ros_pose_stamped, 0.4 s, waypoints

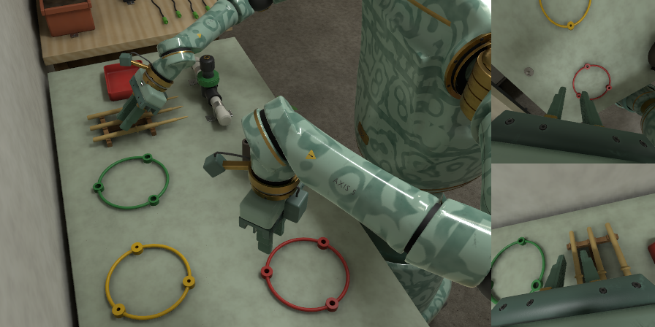R 680 -191 57, 69 14 -71, 21 -98 0, 28. L 434 308 204, 0 0 -100, -65 -76 1, 28. Base. Camera 546 719 793, -12 -69 -71, -98 18 0
right_pose: {position: {x: 0.6801, y: -0.1910, z: 0.0574}, orientation: {x: -0.920, y: -0.097, z: -0.379, w: 0.039}}
right_gripper: {position: 0.0284}
left_pose: {position: {x: 0.4336, y: 0.3076, z: 0.2042}, orientation: {x: 0.938, y: -0.346, z: -0.001, w: 0.002}}
left_gripper: {position: 0.0282}
base: {forward: 0.0000, left: 0.0000, turn_left: 0.000}

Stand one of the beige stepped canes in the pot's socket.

right_pose: {position: {x: 0.6818, y: -0.1925, z: 0.0253}, orientation: {x: -0.920, y: -0.094, z: -0.378, w: 0.037}}
left_pose: {position: {x: 0.4335, y: 0.3075, z: 0.2041}, orientation: {x: 0.938, y: -0.346, z: -0.001, w: 0.002}}
base: {forward: 0.0002, left: -0.0001, turn_left: 0.000}
